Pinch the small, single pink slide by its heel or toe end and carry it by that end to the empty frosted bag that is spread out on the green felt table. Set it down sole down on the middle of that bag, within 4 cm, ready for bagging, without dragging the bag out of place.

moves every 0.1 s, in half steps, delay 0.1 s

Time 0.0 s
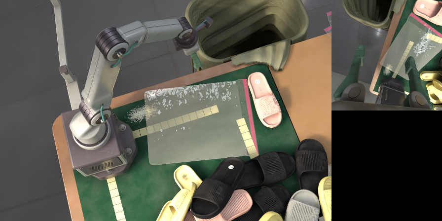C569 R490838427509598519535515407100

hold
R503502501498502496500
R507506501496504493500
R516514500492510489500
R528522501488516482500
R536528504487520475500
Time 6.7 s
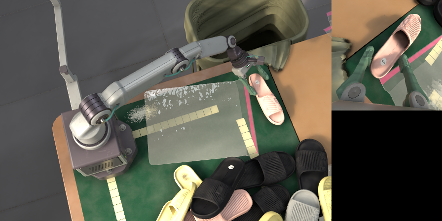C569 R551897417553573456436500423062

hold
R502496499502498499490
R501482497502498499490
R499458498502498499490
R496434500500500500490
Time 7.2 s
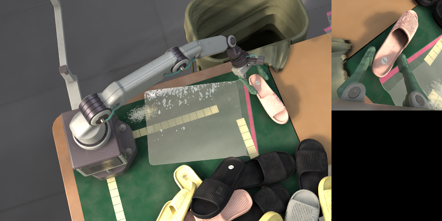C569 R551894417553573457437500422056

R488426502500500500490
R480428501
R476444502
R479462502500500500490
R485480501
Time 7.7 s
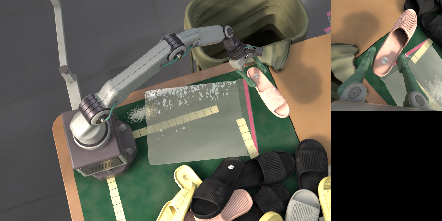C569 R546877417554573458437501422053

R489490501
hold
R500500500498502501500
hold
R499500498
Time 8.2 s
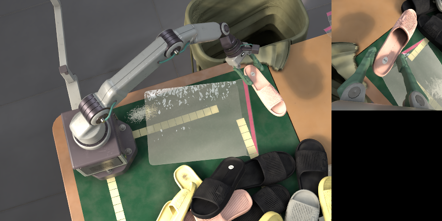C569 R545875418553573457437501422052

hold
hold
R487500500500498500500
R468500499498496501500
R443498494497496504500
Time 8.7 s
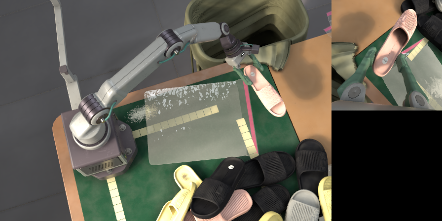C569 R542875417553573457437500422051

R419498489498494505500
R405500483497492506500
R402502477497494506500
R400502474497494506500
R399504472497492506500
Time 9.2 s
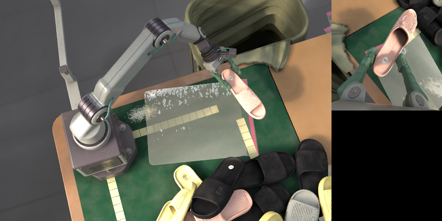C569 R519875413553574459443496418051

R400508469495492507500
R402514469495494507500
R405522467497494506500
R409532465497494506500
R426546467496496505500
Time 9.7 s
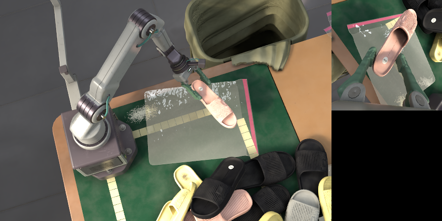C569 R493879405552576461450491414051

R446558470497498504500
R470558482
R488550490
R498534496
R500518500
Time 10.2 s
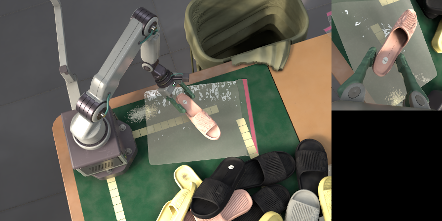C569 R483893400551577461451488414051

R501508502
hold
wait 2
R500500500
R500504500
R500508500
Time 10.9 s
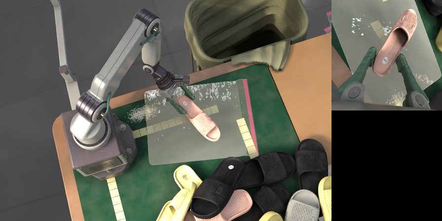C569 R483895400551577461451489414051

R499510498
R499510498
R500508500
R500500500
R500498500
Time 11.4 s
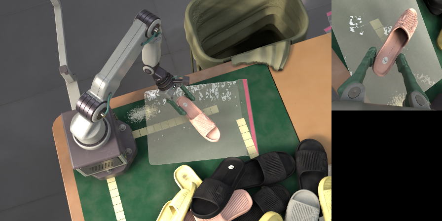C569 R483896400551576460451488414051

R500498500502500499490
R500500500500500500500
hold
hold
R500500500500500500540
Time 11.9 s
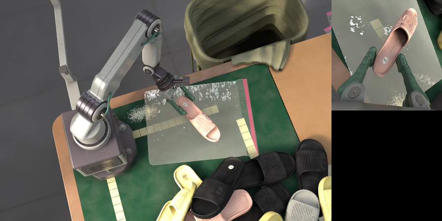C569 R483896400551577461451488414051

R500500500500500500540
R500500500500500500540
R500500500500500500528
hold
hold
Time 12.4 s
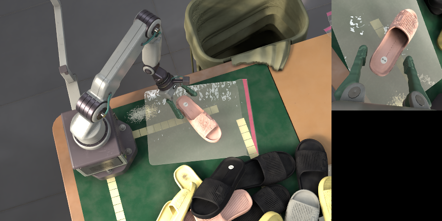C569 R483896400551577461451488414092

R498498501500500500508
R496490505
R490476507
R484454513
R480434518
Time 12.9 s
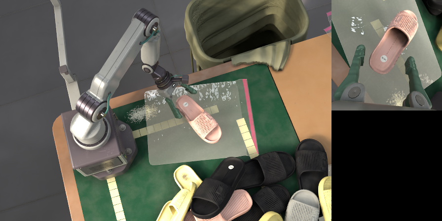C569 R481892401551577461451488414100

R480420518
R481416515
R484422513
R487432509
R492454506
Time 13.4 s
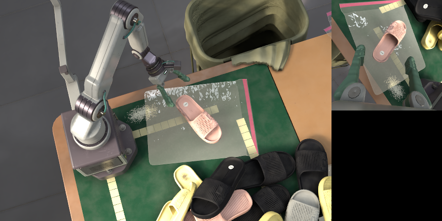C569 R476871405551577461451489413100

R496472502
R498488501
hold
hold
hold
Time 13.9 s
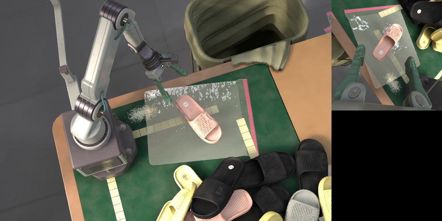C569 R475866406551577461451488414100

hold
hold
hold
hold
hold
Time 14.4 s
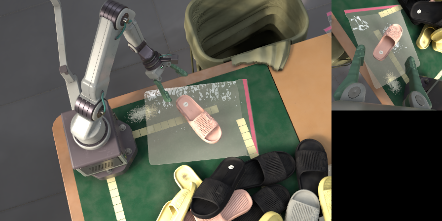C569 R475866406551577461451488414100

hold
hold
hold
hold
hold
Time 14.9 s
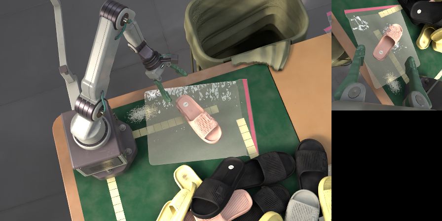C569 R475866406551577461451488414100

done
